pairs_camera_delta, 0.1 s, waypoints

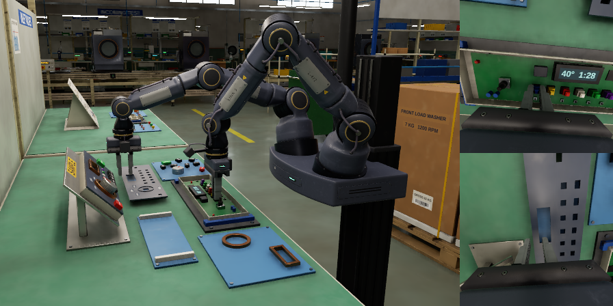R -361 64 1480, -1 97 25, 95 -7 32, 24. L -41 128 1315, 0 97 25, -33 -24 91, 12. Base. Camera 1302, 1 -97 -24

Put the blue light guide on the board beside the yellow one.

R: position x=+0 y=+5 z=+1 rotation rx=+0.0 ry=-0.2 rz=+0.1 | L: position x=+0 y=+1 z=+1 rotation rx=-0.2 ry=+0.1 rz=-0.4 grip=-3 | base forward=+0 left=+0 turn_left=+0.0
